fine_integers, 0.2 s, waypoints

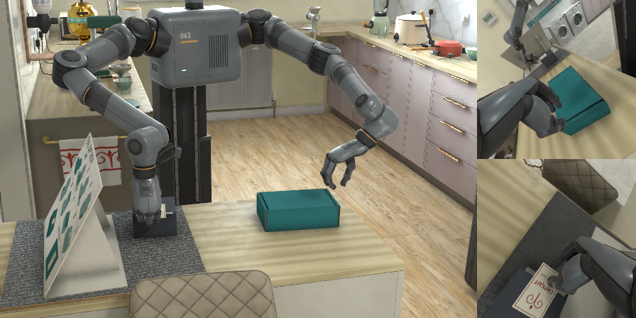R 526 -339 967, -55 19 -82, 77 -26 -58, 3, tips 17 30 124, 24 56 126, 6 44 75, -13 40 67. L 631 185 1010, -5 -5 -100, 29 96 -6, 23, tips 17 -27 123, 25 -66 124, 6 -67 124, -14 -67 121. Base. Camera 1988 -836 1686, -84 43 -34, 46 89 0
52638,-33896,96700,-21134,-15121,4839,339,1691,3016,12373,2430,5649,12604,560,4361,7540,-1308,4012,6722,63063,18463,101040,-4513,-30650,869,2263,1702,-2719,12313,2526,-6611,12438,560,-6653,12424,-1437,-6701,12081,0,0,0

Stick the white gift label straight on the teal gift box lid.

52477,-33851,96652,-21119,-15123,4856,0,1691,3716,12273,2330,4949,12304,560,4361,7340,-1308,4012,6622,63018,18475,101073,-4514,-30656,868,2292,1707,-2689,12319,2518,-6631,12443,560,-6661,12421,-1482,-6691,12085,-1,0,0
